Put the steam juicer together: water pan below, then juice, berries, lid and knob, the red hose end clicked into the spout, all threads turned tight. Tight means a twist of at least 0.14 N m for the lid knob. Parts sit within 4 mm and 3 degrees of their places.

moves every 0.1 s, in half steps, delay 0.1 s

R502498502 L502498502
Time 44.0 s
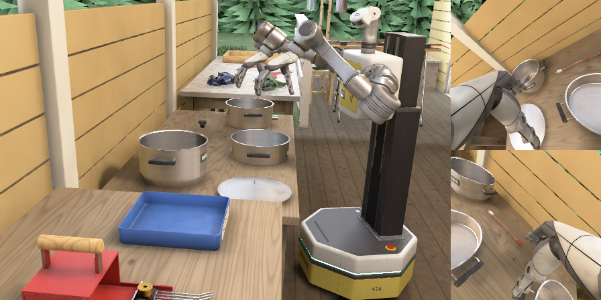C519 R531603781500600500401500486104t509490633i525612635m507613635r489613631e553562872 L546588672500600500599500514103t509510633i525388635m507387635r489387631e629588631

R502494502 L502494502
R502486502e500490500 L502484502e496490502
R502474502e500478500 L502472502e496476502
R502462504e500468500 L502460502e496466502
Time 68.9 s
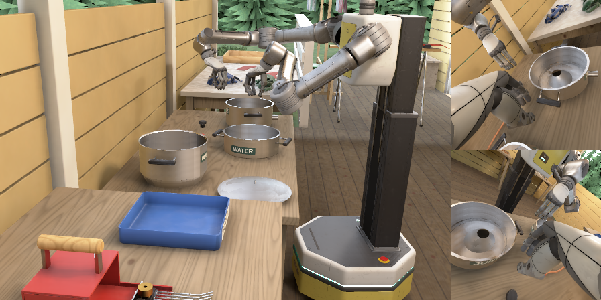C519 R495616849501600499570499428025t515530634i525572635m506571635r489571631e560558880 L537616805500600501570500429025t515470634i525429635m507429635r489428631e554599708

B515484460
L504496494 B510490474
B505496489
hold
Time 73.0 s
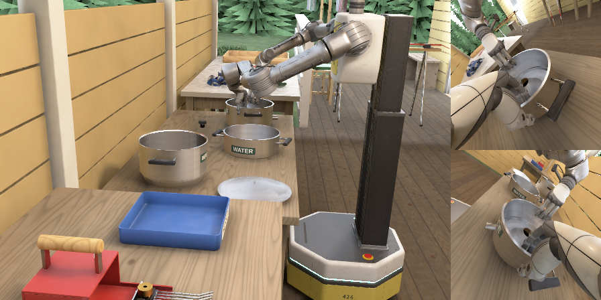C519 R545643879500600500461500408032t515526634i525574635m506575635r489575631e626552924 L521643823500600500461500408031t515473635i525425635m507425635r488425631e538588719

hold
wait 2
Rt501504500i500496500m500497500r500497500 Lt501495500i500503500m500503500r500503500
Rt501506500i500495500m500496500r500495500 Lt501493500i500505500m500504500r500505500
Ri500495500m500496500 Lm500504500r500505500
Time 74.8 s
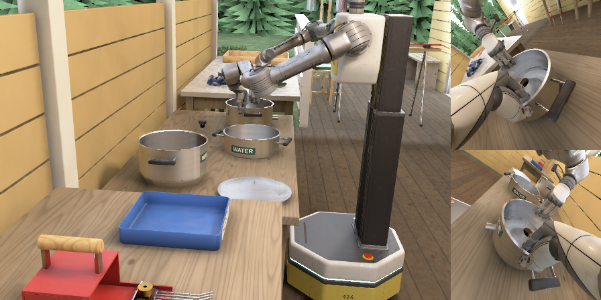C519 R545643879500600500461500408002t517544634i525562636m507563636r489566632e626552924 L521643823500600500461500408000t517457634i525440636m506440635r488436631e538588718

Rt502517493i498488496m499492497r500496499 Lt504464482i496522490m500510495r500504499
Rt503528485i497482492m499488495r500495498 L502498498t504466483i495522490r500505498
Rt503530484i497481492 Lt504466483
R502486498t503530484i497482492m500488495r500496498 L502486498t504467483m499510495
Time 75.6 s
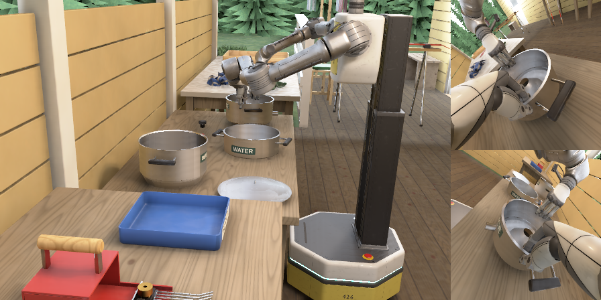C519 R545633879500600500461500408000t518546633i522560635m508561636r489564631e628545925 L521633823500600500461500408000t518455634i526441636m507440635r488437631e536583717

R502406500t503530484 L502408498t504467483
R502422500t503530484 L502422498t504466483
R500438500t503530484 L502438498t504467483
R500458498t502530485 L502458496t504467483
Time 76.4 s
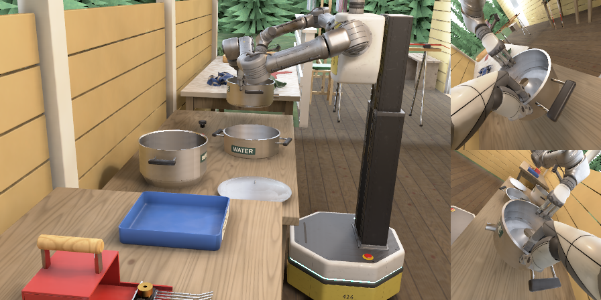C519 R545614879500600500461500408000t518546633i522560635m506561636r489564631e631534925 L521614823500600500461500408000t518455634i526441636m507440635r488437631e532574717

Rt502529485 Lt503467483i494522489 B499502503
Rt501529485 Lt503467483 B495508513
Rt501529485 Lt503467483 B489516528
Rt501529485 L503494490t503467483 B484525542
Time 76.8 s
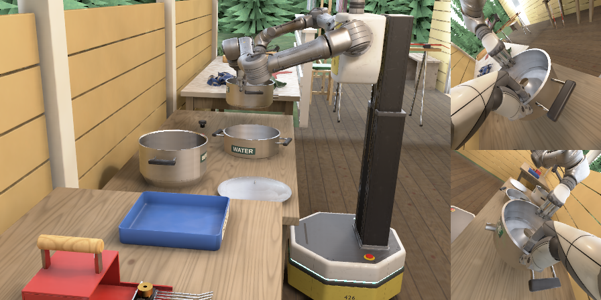C519 R542615872501600499465500406000t518546633i522560635m506561636r489564631e627534920 L520615815500600499464499407000t518455634i526441636m507441635r488437631e536574709

R503490490t501529485 Lt503467483 B479532554
Rt501529485 Lt503467483 B475538564
Rt501529485m500488494 Lt503467483 B472541571
Rt500529485 Lt503467483 B470543574
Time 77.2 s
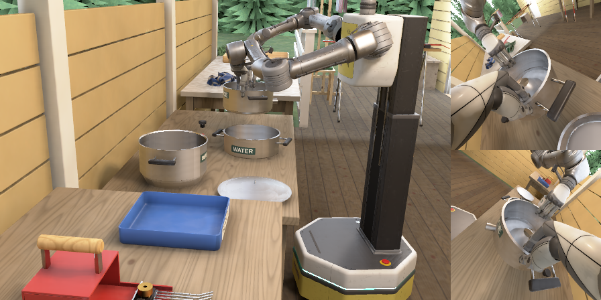C519 R534614834500600500482500402000t518546633i522560635m506561636r489564631e609534898 L523614774500600500482500402000t518455634i526441636m507441635r488437631e557574673

Rt500529485 Lt503467483 B470543574
Rt500529485 Lt503467483 B471542572
Rt500529485 Lt503467483 B474538566
Rt500529485 Lt503467483 B478533557
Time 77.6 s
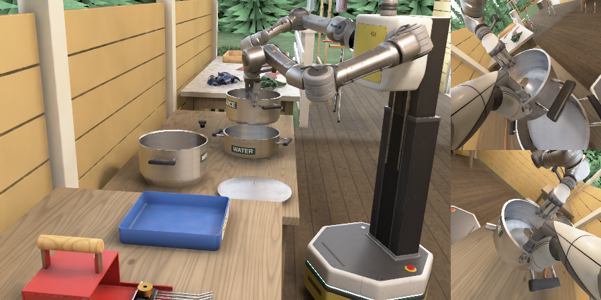C519 R535614790500600500503500400000t518546633i522560635m507561635r489564631e594534868 L536614729500600500503500400000t518455634i526441636m507441635r488437631e590574637

Rt500529485r500496498 Lt503467483i494522489 B483526545
Rt499529485 Lt503467483 B488519532
Rt499529485i500483492 Lt503467483 B494510517
Rt499529485 Lt503467483
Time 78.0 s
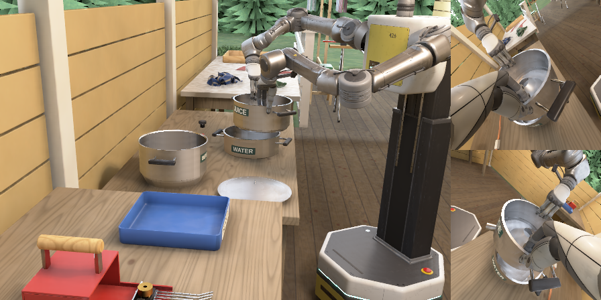C519 R538614769500600501513501401000t518546633i523559635m507561635r489564631e588534852 L545614708499600500512500401000t518455634i526441636m507441635r488437631e607574623

Rt499529485i499484493 Lt503467483
Rt499529485i497485493r500497499 Lt503467483
Rt499529485i497485494 Lt503467483
Rt499529485 Lt503467483
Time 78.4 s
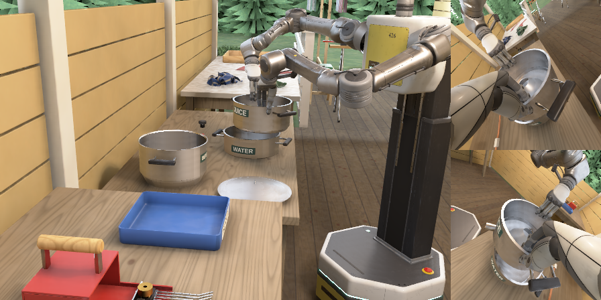C519 R537615770501600500513500401000t518546633i526560635m507561635r489564631e588534853 L544615709500600500512500401000t518455634i526441636m507441635r488437631e607574623

Rt499529485 Lt503467483
Rt499529485i496485493 Lt503467483
Rt499529485 Lt503467483
Rt499529485 Lt503467483
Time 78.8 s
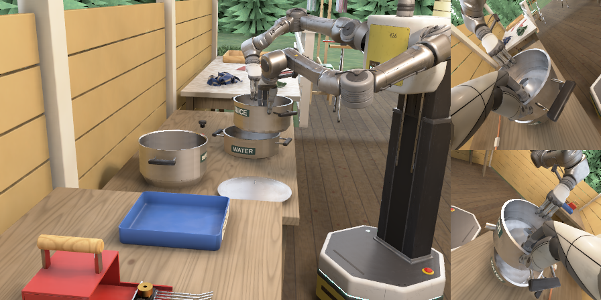C519 R537614769500600500513500401000t518546633i525560635m507561635r489564631e588534852 L545614709500600500512500401000t518455634i526441636m507441635r488437631e607574623

Rt499529485i497484493 Lt503467483
R504488498t499529485 L504488498t502467483
R502464498500498500500t499529485 L506466500500498500500t502467483
R492444500500494500500t499529485 L508446502500494500500t502467483
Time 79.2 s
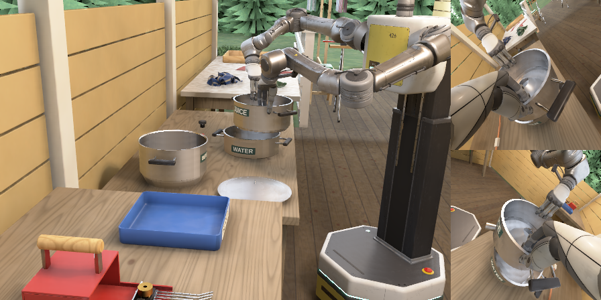C519 R537612769500600500513500401000t518546633i526560635m507561635r489564631e589533853 L545612709500600500513500401000t518455634i526441636m507441635r488437631e607573623

R472448501500480500500t499529485 L512448507500480500500t502467483
R452464498500468500500t499529485 L519464513500468500500t502467483
R440482495500462500500t499529485 L519482517500462500500t502467483
R438492493500460500500t499529485 L519492521500460500500t502467483
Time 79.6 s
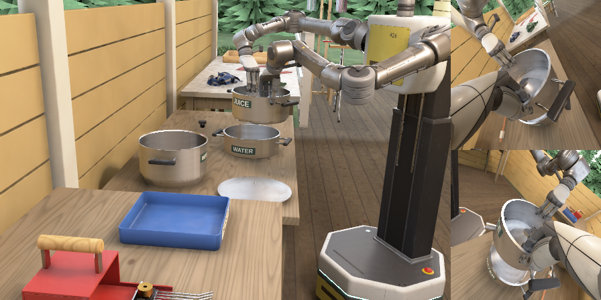C519 R528604769500600500533500406000t518546633i526560635m507561635r489564631e581540848 L547605712500600500532500405000t518455634i526441636m507441635r488437631e608571621

R441496491502460500500t499529485 L521496525500458500500t502467483
R445498489502460502500t499529485 L522498529500460500500t502467483
R447504487502460502500t499529485 L520506531500462502500t502467483
R453516484502466502500t499529485 L515518527500464502500t502467483
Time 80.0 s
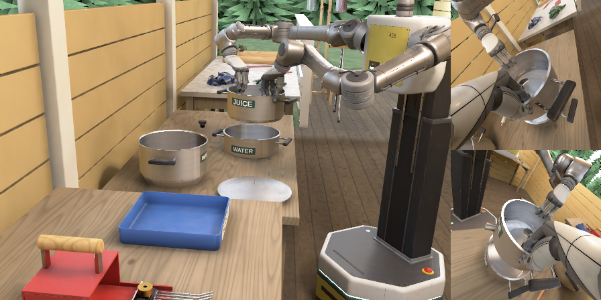C519 R515605767501600500559499419000t518546633i526560635m507561635r489564631e568551835 L550605718500600499558500419000t518455634i526441636m507441635r488437631e608576623

R471538487502478502500t499529485 L511538517500476500500t502467483
R490552495t499529485e480526471 L506554508500490500500t502467483
R500548500500498502500t499529485 L506552504t502467483
R504534500t499529485 L506536500t502467483
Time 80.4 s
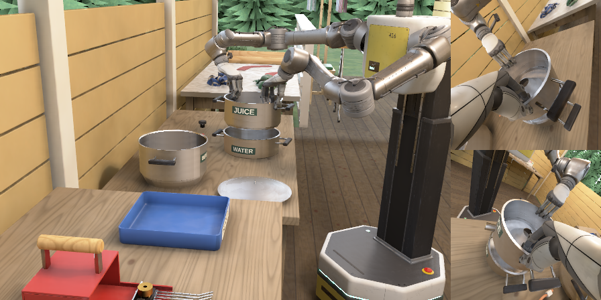C519 R511615766500600500567500426000t518546633i526560635m507561635r489564631e564556828 L551615721500600500567500426000t518455634i526441636m507441635r488437631e610584626

R506516500t499529485 L504516498t502467483
R504502500t499529485 L504504498t502467483
Rt499529485 Lt502467483
Rt499529486 Lt502467483
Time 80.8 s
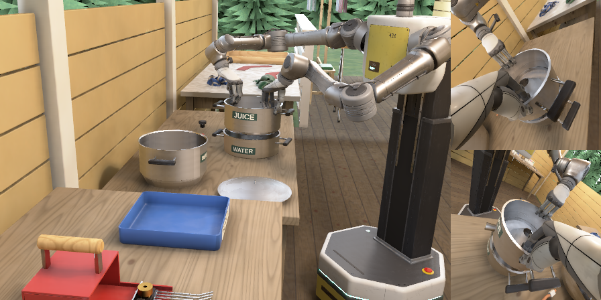C519 R511618766500600500567500426000t518546633i526560635m507561635r489564631e564558828 L551618720500600500567500426000t518455634i526441636m507441635r488437631e611586626

R502498500502500500500t499529486 L502496498t502467483
R502508498t499529486 L502506498502500498500t502467483
R502518498502500498500t499529485 L502516498t501467483
R502522500t499529485 L502524498t501467483
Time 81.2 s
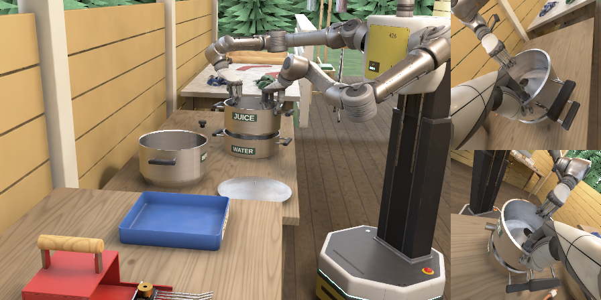C519 R511621766501600501567500426000t518546633i526560635m507561635r489564631e563559827 L551620720501600500567500426000t518455634i526441636m507441635r488437631e612587626

R502522500t499529485 L502522498t501467483
R504518500t499529485 L504520498t501467484
R504514500t499529486 L504516498t501467484
R504506498t499529486 L504508498t501467484
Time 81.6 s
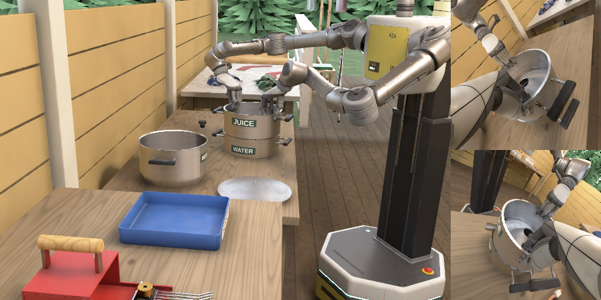C519 R511626766501600501567500426000t518546633i526560635m507561635r489564631e563562826 L551625720500600501567500426000t518455634i526441636m507441635r488437631e613590627

Rt498529486 Lt501467483
R502500500t499529485 Lt501467483
Rt499529485 Lt501467483
R502502500t498521491i497488496m499491496r500498499 L502502500t500476490i496516494m500507497r500503499
R504498500t499506498i499497499m500497499r500499500 L504500500t500493498i499505498m500502499r500501500
R504496498t500499500i501500500m500501500r500501500 L504498498t500501500i501500500m500499500r500499500
R504496498i501501500 L504496498i501499500
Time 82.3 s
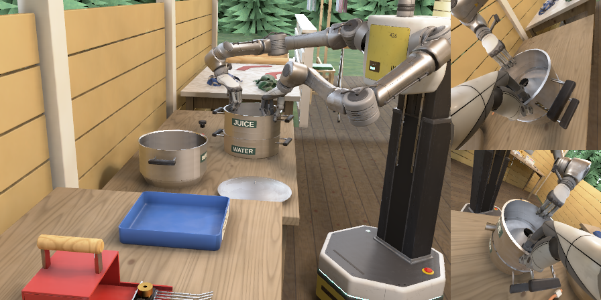C519 R511625766501600501568500426000t518545634i525560635m507561636r489564631e563562826 L551625720500600501567500426000t517456635i525440636m507440635r488437631e613590627

R504494498t500500499m500501500r500501500 Lm500499500r500499500
R504492500t500500499i500501500m500501500r500501500 L504494498t500500499i499499500r500499500
R502486500t500498500i500503500m500503500r500504500 L504488498t500503499i499497499m500497499r500497500
R502472500t499491500i499508499m500506499r500507500 L502472500t499508500i499494499m500493500r500493500
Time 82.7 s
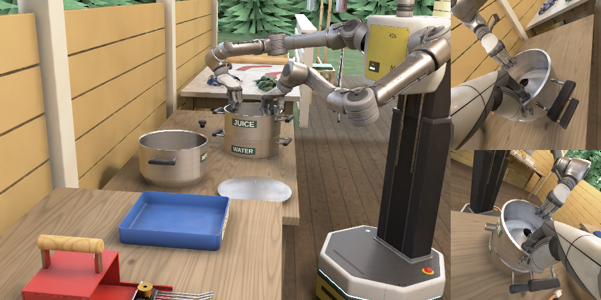C519 R511625766501600501567500426003t517543633i526562636m507563636r489566631e563561826 L551625720501600500567500426003t517458634i526438636m507438635r488435631e613589626

R504454498t498488501i499510500m500509500r500510500 L502454500t498511500i500492499m500490500r500490500
R504438498t498487501i499511500m500510500r500511500 L504438500t498511500i500491500m500489501r500488500
R502432500i500506500m500506500 L504432500t499509500i500492500m500491500r500491500
R502436500t499495500i500502500r500503500 L504436500m500496500
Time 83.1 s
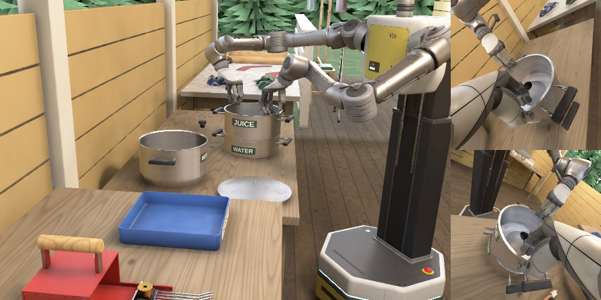C519 R511615765501600501567500426028t515530634i525574635m507574635r489578631e563556827 L552615720500600501567500426026t515470634i525429635m507427635r488423631e610583626

R504448500r500499500e492472496 L502448500r500499500
R504470498r500498500e496486496 L502470498m500501500r500502500
R502488498r500497500e496496494 Lr500503500
Rr500497500e496506492 Lr500503500
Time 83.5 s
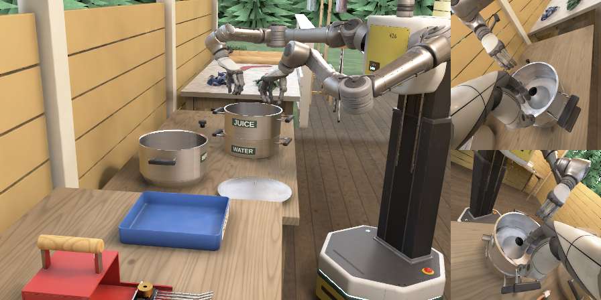C519 R511606765501600501567500426032t515527634i525575635m507575635r489578631e563553828 L552606720500600501567500426032t515473634i525425635m507425635r488421631e608579626

Lr500503500
R504498500
hold
hold
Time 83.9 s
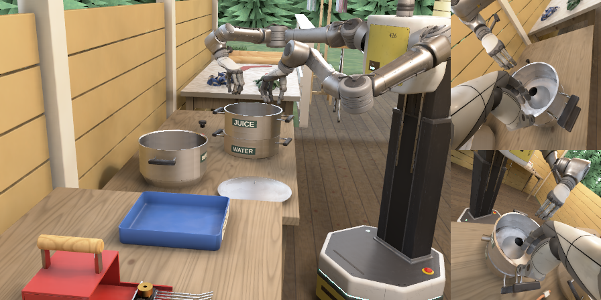C519 R511606766501600501567500426032t515527634i525575635m507575635r489575631e563553828 L552606720501600500567500426032t515474634i525425635m507425635r488425631e608579626

B502500500
B509501500
B518502500
B527503500
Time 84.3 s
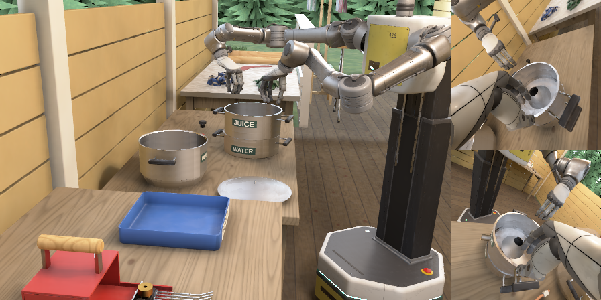C519 R508606764501600501567500426032t515527634i525575635m507575635r489575631e560553826 L549606719500600500567500426032t515474634i525425635m507425635r488425631e605579624

B535504500
B542505500
B547505500
B550506500
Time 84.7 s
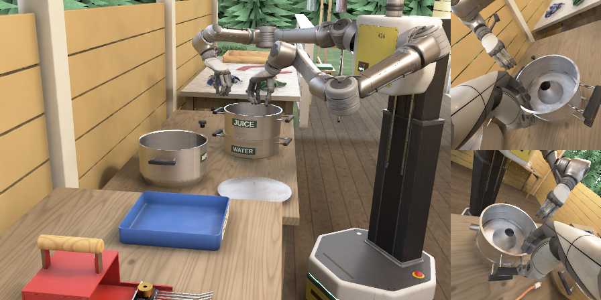C519 R493606755501600501567500426032t515527634i525575635m507575635r489575631e545553817 L534607710501600501567500426032t515474634i525425635m507425635r488425631e591579615

B552506500
B552506500
B552506500
B548505500
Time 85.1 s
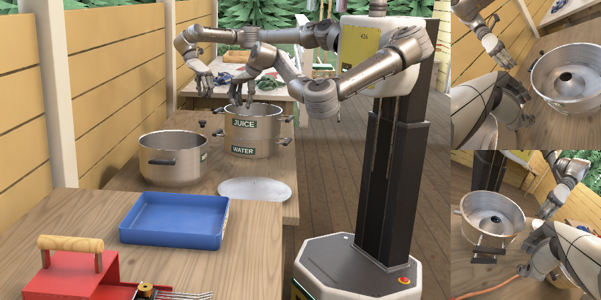C519 R474606744501600501567500426032t515527634i525575635m507575635r489575631e526553806 L515607699501600501567500426032t515474634i525425635m507425635r488425631e571579604

B543505500
B537504500
L506496502 B530504500
B522502500
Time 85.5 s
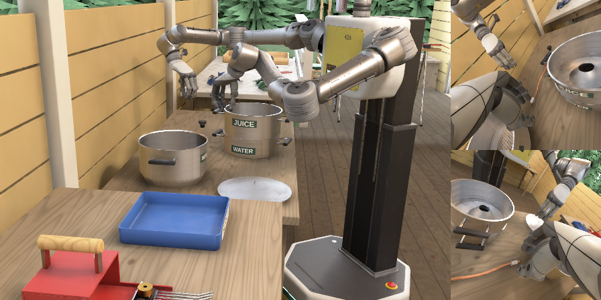C519 R460606736501600501567500426032t515527634i525575635m507575635r489575631e512553798 L500607690501600501567500426032t515474634i525425635m507425635r488425631e557579596

B513501500
hold
hold
hold
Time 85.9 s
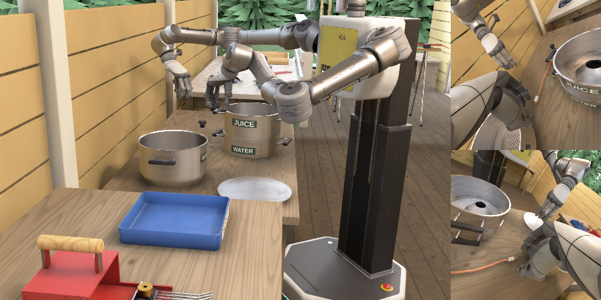C519 R457606734501600501567500426032t515527634i525575635m507575635r489575631e509553797 L498606689501600500567500426032t515474634i525425635m507425635r488425631e554579594

hold
hold
hold
hold
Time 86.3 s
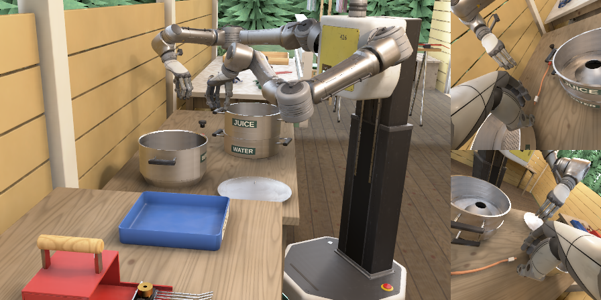C519 R457607734501600501567500426032t515527634i525575635m507575635r489575631e509553796 L498607689501600500567500426032t515474634i525425635m507425635r488425631e554579594

hold
R499502476500506500500 L491502474500504500500
R489510448500512500500 L475510447500510500500
R482518423500516502500 L460516422500514500500
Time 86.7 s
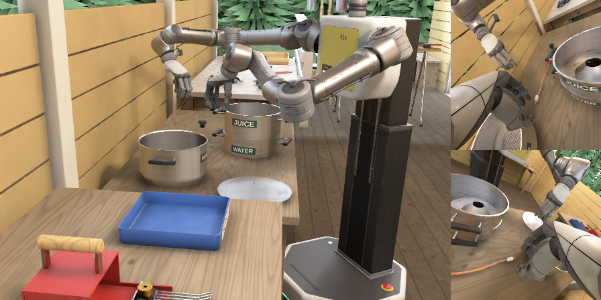C519 R456608730502600501564500423032t515527634i525575635m507575635r489575631e508555794 L495607684501600500564500423032t515474634i525425635m507425635r488425631e556578591

R479522411500518502500 L453518408500516500500
R479524405500522502500 L451516402500516502500
R477524401498524502500 L451518400500516502500
R477522403498522502500 L451518400500516500500
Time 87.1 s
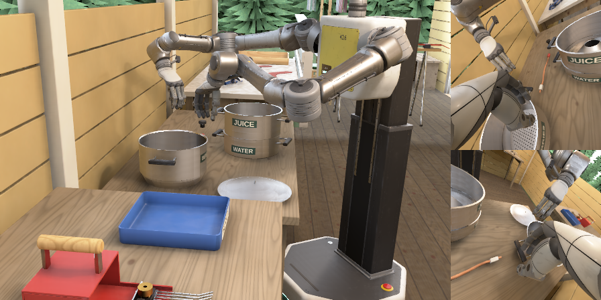C519 R451613710501600501552500415032t515527634i525575635m507575635r489575631e502560783 L485612664500600500555500416032t515474634i525425635m507425635r488425631e560575582

R477522405498522502500e475518435 L449518399500518500500
R482520415498520504500 L449518401500518502500
R484516427498516504500 L451516402500516502500
R489514438500514502500 L457516412498516502500
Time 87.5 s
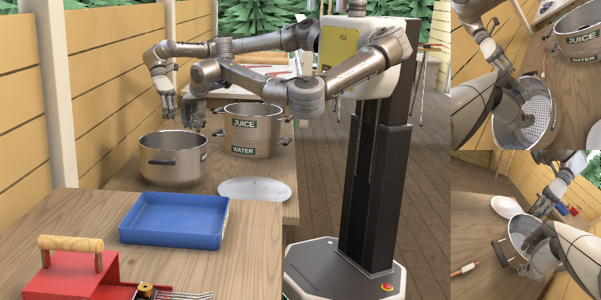C519 R446618692501600500540500408032t515527634i525575635m507575635r489575631e498564771 L474616643500600501544501410032t515474634i525425635m507425635r488425631e560571579

R492510452500512502500 L462512426498514502500
R497504474 L469512440498512500500
R500500492 L478508453498508500500
L491502474
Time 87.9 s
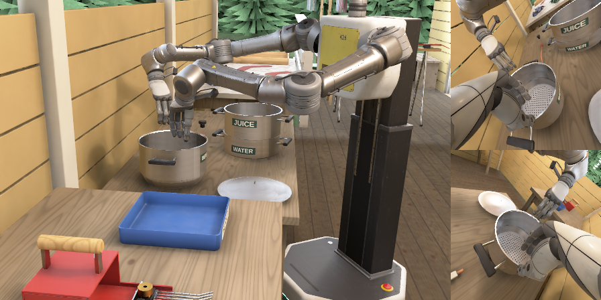C519 R445619685500600501535500406032t515527634i525575635m507575635r489575631e497565767 L467619629500600500535500407032t515474634i525425635m507425635r488425631e557569582

L499498490
hold
hold
R504518500 L502520500
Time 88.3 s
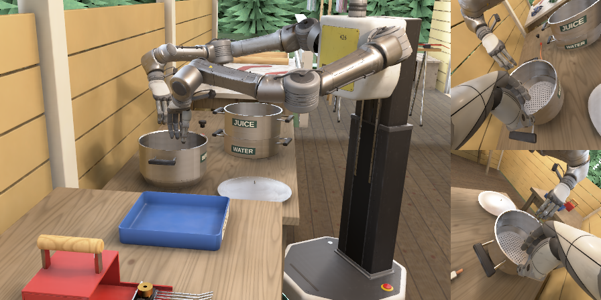C519 R445619685500600500535500406032t515527634i525575635m507575635r489575631e497565767 L466619628500600500535500406032t515474634i525425635m507425635r488425631e557568582

R504540500 L502542498
R502554498 L502556498
R502552498 L502552500
R504544500 L504546500
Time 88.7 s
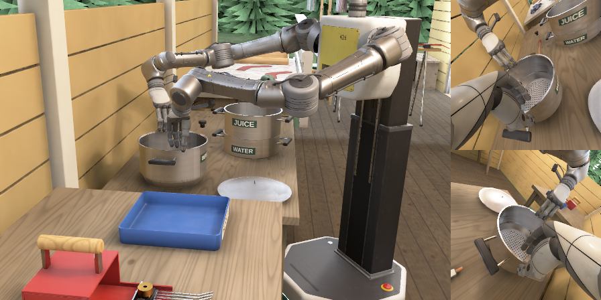C519 R445630685500600500535500406032t515527634i525575635m507575635r489575631e498570765 L466630628500600500535500406032t515474634i525425635m507425635r488425631e557573585

R504532500 L504534500
R502516500 L504518500
R502506500
hold
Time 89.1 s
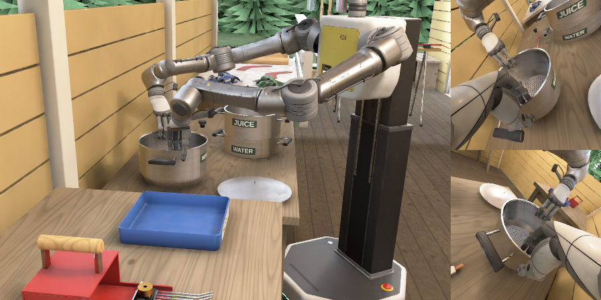C519 R445635685500600500535500406032t515527634i525575635m507575635r489575631e499573764 L466635628500600500535500406032t515474634i525425635m507425635r488425631e557576586

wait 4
L504496500
hold
hold
L504498500
hold
Rt501503500i500496500m499497500r500498500 Lt501496500i500503500m500503500r500503500
Rt501505500i500495500m499495500r500496500 Lt501495500i500505500m500505500r500504500
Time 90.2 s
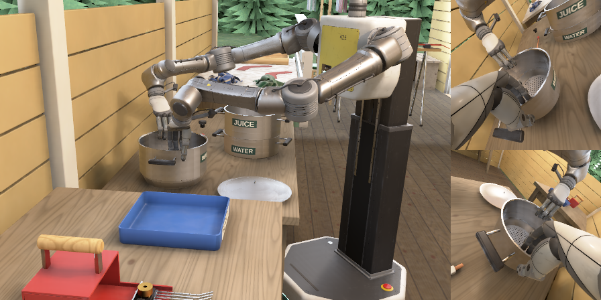C519 R445635685500600500535500406030t515527634i525574635m507574635r489575631e499573764 L466635628500600500535500406031t515473634i525426635m507426635r488425631e557576586

Ri500495500m500495500 Lt501495500i500505500r500504500
Rt501504500i500495500m500495500r500496500 Lt501496500i500505500m500505500r500504500
Rt501504500i500495500m500495500r500496500 Lt501496500i500505500m500505500r500504500
Ri500495500m500495500r500496500 Lt501496500i500505500m500505500r500504500
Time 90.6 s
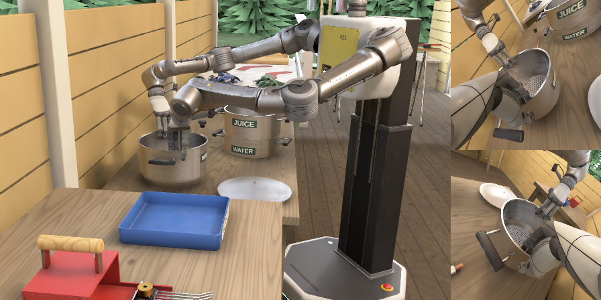C519 R445635685500600500535500406017t516533634i525567636m506567635r489569631e499573764 L466635628500600500535500406018t516467634i525433635m507432635r488431631e557576586

Rt501504500i500494500m500495500r500496500 Lt501496500i500505500m500505500r500504500
Rt501504500i500494500m500495500r500496500 Lt501496500i500505500m500505500r500504500
Ri500494500m500495500r500496500 Lt501496500i500505500m500505500r500504500
Rt501504500i500494500m500495500r500496500 Lt501496500i500506500m500505500r500504500
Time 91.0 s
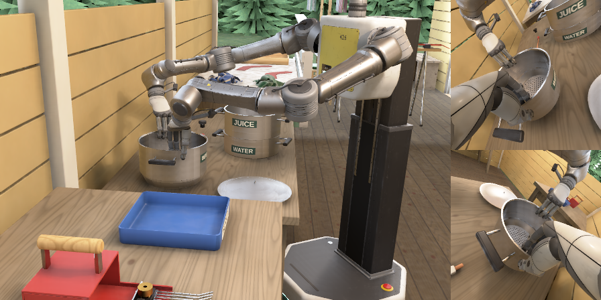C519 R445635685500600500535500406007t516538634i525561636m506561635r489564631e499573764 L466635628500600500535500406007t517462634i525439636m507438635r488436631e557576586

Ri500499499m500495500r500496500 Lt501496500i500506500m499500500r500505500
Rt501504500i499500499m500500499r500496500 Lt501496500i499501499r500499500
R502488502t501504500m500501499r500501500 L504488498t500500499i499503499m500502499r500501500
R502470502t500506498i499493498m500496498r500499500 L504470498t501488495i498510496m500506498r500503499
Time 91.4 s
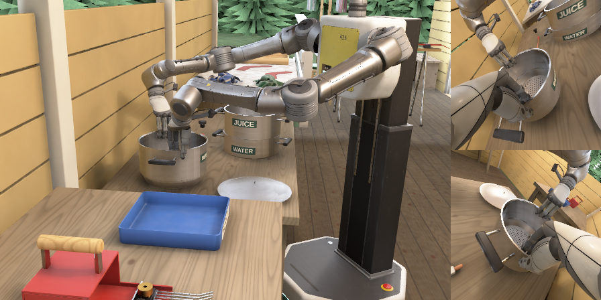C519 R445634685500600500535500406003t517541634i525561636m507560635r489563632e499573764 L466634628500600500535500406003t517459634i525440636m506439635r488436632e557576586

R504446500t502518493i498485495m500491497r500496498e492472502 L504446498t502476489i497518493m500509496r500505498
R504426500t503528486i496479491m499487495r500494498e490462505 L506426498t504467484i495522490m499511495r500506497
R504410500t503531484i495479490m499488494r500494498e488458505 L506412498t504469485i495521490e489454487
R502404502t503532484i494479490m499488494 L504406498t503469484e487448489
